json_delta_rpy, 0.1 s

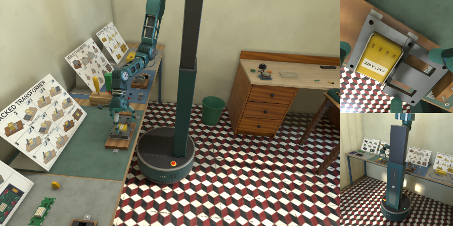R 214 446 884, 0 0 -100, 1 -100 0, 108, tips 0 -74 153, 49 28 153, -48 28 153. Base. Camera -84 1228 1573, 4 -79 -61, -100 -9 4

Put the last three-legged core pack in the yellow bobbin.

{"arm": {"position": {"x": 0.1, "y": -0.2, "z": -0.8}, "grip": 0.63}}
